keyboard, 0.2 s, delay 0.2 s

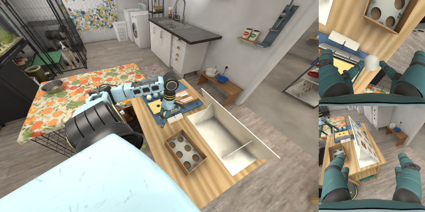R 509 315 -38, -9 49 87, 100 2 9, 112, tips 19 -66 131, 19 66 131, -19 66 131, -19 -66 131. L 50 505 366, 0 99 -12, -55 -10 -83, 112, tips 18 92 115, 19 -87 119, -19 -26 132, -19 26 132. Base. Head 52 49. Camera 662, 0 75 66, 100 0 0

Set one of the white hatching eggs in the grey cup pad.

L> d10 s28 k3 e8 l1
